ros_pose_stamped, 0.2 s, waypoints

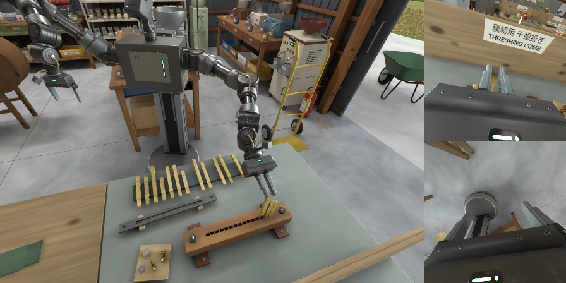R 410 -333 270, 0 0 -100, 0 -100 0, 110. L 815 609 228, 88 38 -30, 39 -92 0, 15. Base. Camera 1182 439 769, -74 -5 -67, -9 100 3
right_pose: {position: {x: 0.4097, y: -0.3332, z: 0.2697}, orientation: {x: -1.000, y: 0.000, z: 0.000, w: 0.000}}
right_gripper: {position: 0.1100}
left_pose: {position: {x: 0.8152, y: 0.6094, z: 0.2279}, orientation: {x: -0.788, y: -0.161, z: -0.581, w: 0.121}}
left_gripper: {position: 0.0147}
base: {forward: 0.0000, left: 0.0000, turn_left: 0.000}

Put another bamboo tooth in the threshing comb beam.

right_pose: {position: {x: 0.4089, y: -0.3326, z: 0.2703}, orientation: {x: -1.000, y: 0.000, z: 0.000, w: 0.000}}
left_pose: {position: {x: 0.8166, y: 0.6089, z: 0.2212}, orientation: {x: -0.789, y: -0.158, z: -0.580, w: 0.122}}
left_gripper: {position: 0.0000}
